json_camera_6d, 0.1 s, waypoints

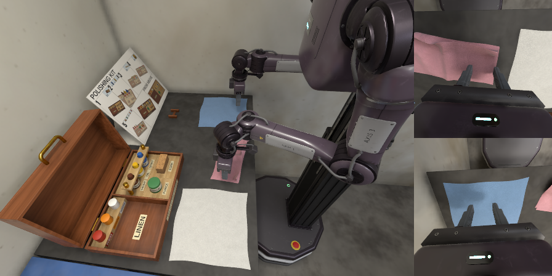R 153 -187 993, 6 68 74, -9 74 -67, 43. L 74 124 774, 6 64 76, -22 75 -62, 48. Base. Camera 1508, -5 -67 -74
{"right": {"position": [0.153, -0.187, 0.993], "rotation": [0.994, 0.025, -0.102, -0.087, 0.737, -0.670], "gripper": 0.043}, "left": {"position": [0.074, 0.124, 0.774], "rotation": [0.973, 0.128, -0.191, -0.221, 0.753, -0.619], "gripper": 0.048}, "base": [0.000, 0.000, 0.000]}

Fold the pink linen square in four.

{"right": {"position": [0.149, -0.194, 1.000], "rotation": [0.995, 0.023, -0.097, -0.082, 0.743, -0.665], "gripper": 0.043}, "left": {"position": [0.070, 0.135, 0.768], "rotation": [0.975, 0.123, -0.184, -0.212, 0.757, -0.618], "gripper": 0.045}, "base": [0.000, 0.000, -0.001]}
